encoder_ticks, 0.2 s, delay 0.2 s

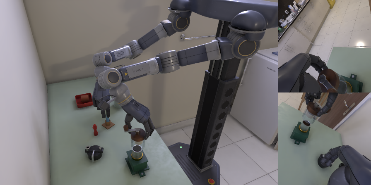R joints 16 60 -60 60 69 -66 -36, 595 -9 1004, 0 0 -100, 41 91 0, 54, tips 15 12 124, 24 81 125, 6 82 126, -10 40 66, -21 39 60. L joints -30 72 68 45 -95 -111 115, 544 215 1034, -1 0 -100, 68 -74 0, 48, tips 15 -15 124, 24 -79 125, 6 -77 126, -10 -43 56, -22 -42 51. Torso joints 700. Base. Camera 796 709 1575, -38 -75 -54, -89 45 1
2225,2728,1370,2734,2838,1295,1641,54,15,12,124,24,81,125,6,82,126,-10,40,66,-21,39,60,1703,2870,2818,2556,969,788,3362,48,15,-15,124,24,-79,125,6,-77,126,-10,-43,56,-22,-42,51,700,0,0,2048

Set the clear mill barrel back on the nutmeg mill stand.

2225,2727,1369,2734,2837,1296,1642,54,15,13,124,24,81,125,6,82,125,-10,40,65,-21,39,60,1726,2861,2848,2497,985,802,3445,33,18,-45,117,22,-63,122,6,-64,122,-10,-43,56,-22,-42,51,701,0,0,2048
